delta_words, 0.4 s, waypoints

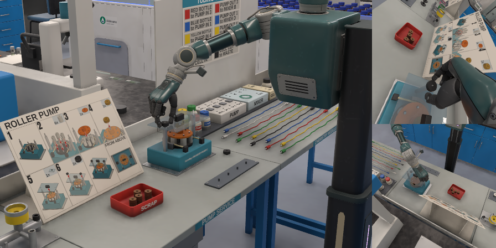R -71 606 1728, 1 100 1, -74 1 -68, 19, tips 15 23 124, 15 71 125, 6 44 74, -10 40 66, -21 40 59. Base. Camera 768, 0 33 94, 100 0 0

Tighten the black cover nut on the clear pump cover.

R right 0 tipnear 1 ccw 46 close 1t500500500i500500500m500500500l500499501 B500500500
